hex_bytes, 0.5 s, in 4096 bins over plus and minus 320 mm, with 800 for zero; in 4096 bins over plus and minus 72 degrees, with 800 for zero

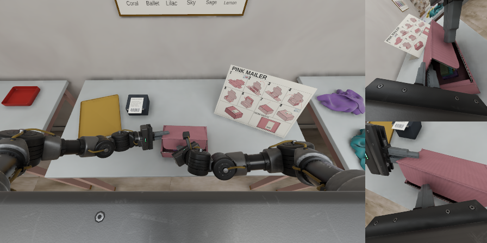R -15 693 273, -34 77 55, 85 0 53, 0. L -78 692 344, 92 27 29, -4 80 -60, 6. Base. Head 0 59. Camera 829, 0 86 52, 100 0 0

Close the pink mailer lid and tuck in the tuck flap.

802801805800800800FF4800800800800800800FEF800800800800800
